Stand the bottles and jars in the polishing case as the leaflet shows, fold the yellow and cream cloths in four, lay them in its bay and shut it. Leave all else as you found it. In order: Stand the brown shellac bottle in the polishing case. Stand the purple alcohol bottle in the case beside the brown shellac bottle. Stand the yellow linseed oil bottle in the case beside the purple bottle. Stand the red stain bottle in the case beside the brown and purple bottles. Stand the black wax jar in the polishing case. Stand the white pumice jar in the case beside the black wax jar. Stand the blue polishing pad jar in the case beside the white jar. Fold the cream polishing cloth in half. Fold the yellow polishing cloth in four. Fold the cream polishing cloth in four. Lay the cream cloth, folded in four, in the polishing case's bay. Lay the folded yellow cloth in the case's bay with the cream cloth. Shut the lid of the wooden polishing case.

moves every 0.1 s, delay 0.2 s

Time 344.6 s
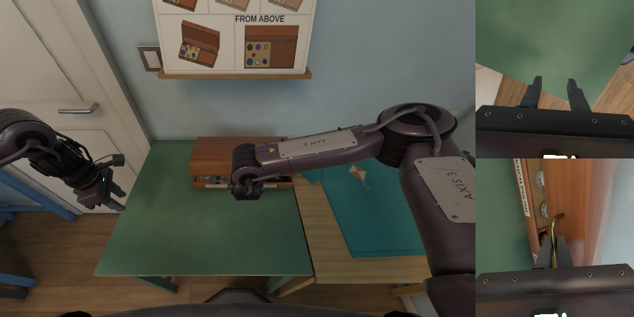C547 R507630346500573569499431573008e575549306 L413622315513599505535500406040e372547246 E500548

R501509497498501500500
R501507497
R501506498
R501505498499500501500
R501503498
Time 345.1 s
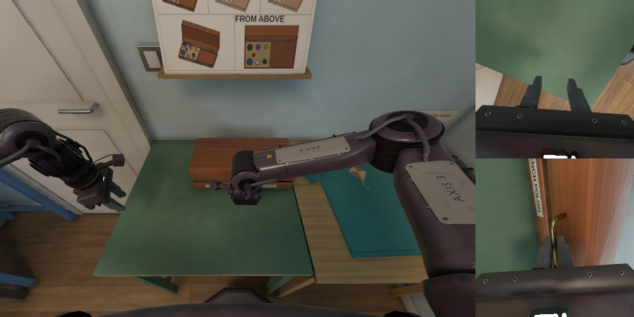C547 R507637344500575566499434575008e575552306 L413622315513599505535500406040e372547246 E500548

R501502499
R501502499
R501502499499500500500
R501503498
hold
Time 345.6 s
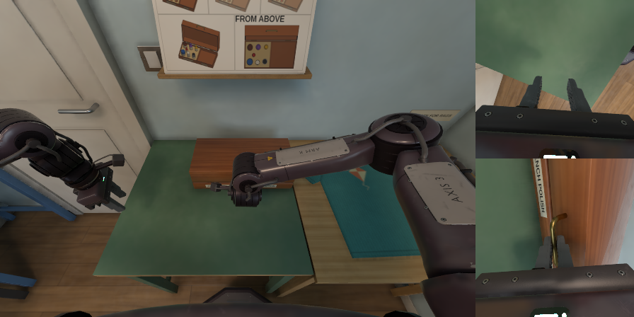C547 R507639344500576565499435576008e575553306 L413622315513599505535500406040e372547246 E500548

R501502499
hold
R501500499
hold
hold
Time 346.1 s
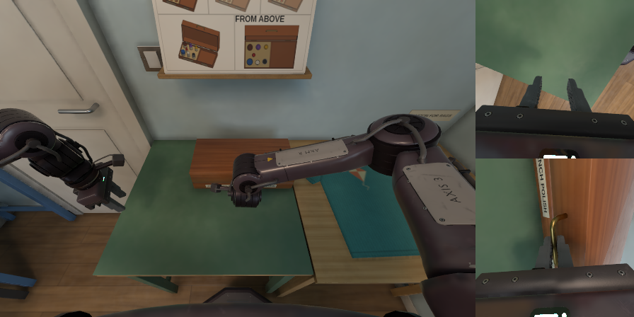C547 R507640344500576565499435576008e575553306 L413622315513599505535500406040e372547246 E500548

R501500499499501501512
hold
hold
hold
hold
hold
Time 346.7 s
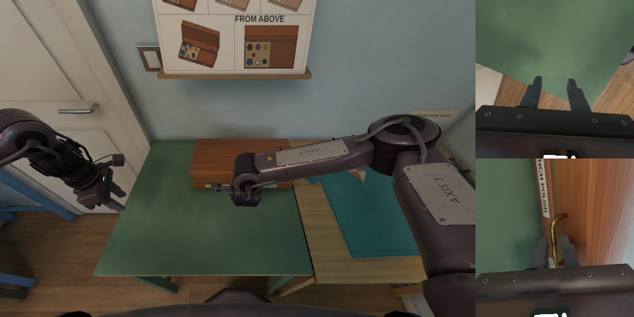C547 R507640344500577564500436577020e575554306 L413622315513599505535500406040e372547246 E500548

R501495495
R501487488e497491501
R503477480501500500540e495481501
R508470472501500500540e493465500 Le500499502
R512468468500500500540e489453498
R516469467500500500540e489447493
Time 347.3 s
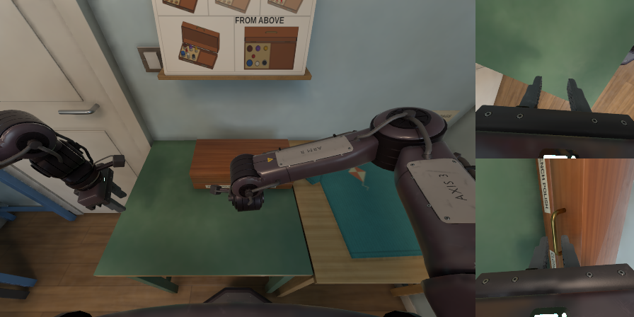C547 R508634338499576564500436576020e574551306 L413623315513599505535500406040e372548246 E500548

R515473471500500500540e490451490
R512481478499500499540e491462490
R508489486499500499540e493477493
R504495494500501500540e497490497
R502499498500501500540
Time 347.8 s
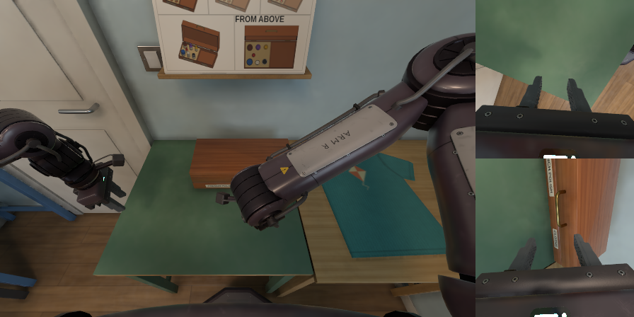C547 R514619324499576564499436576060e569524303 L413622315513599505535500406040e372547247 E500548

R501499499500500500539
R500499499
hold
hold
hold
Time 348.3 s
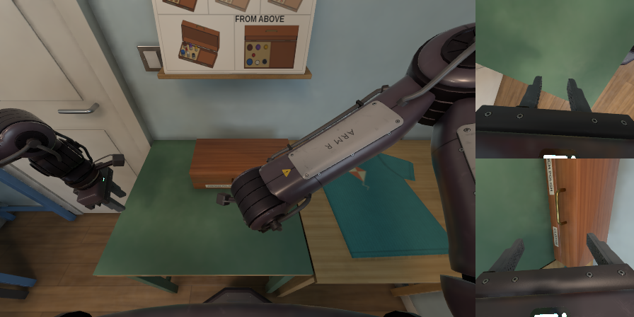C547 R515619323500577564500436577100e568522302 L413622315513599505535500406040e372547246 E500548

hold
hold
hold
hold
hold
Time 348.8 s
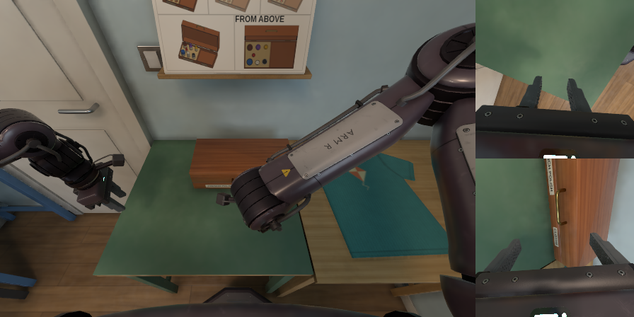C547 R515619323500577564500436577110e568522302 L413622315513599505535500406040e372547246 E500548

hold
hold
hold
hold
hold
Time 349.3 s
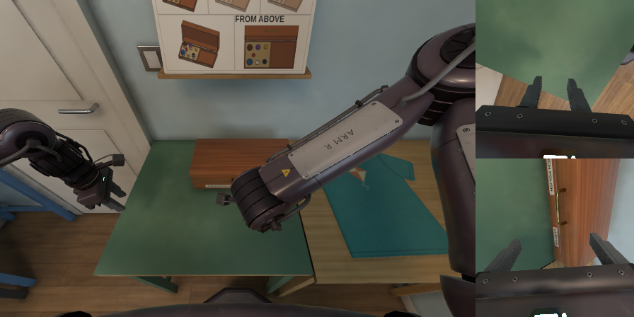C547 R515619323500577564500436577110e568522302 L413622315513599505535500406040e372547246 E500548

done
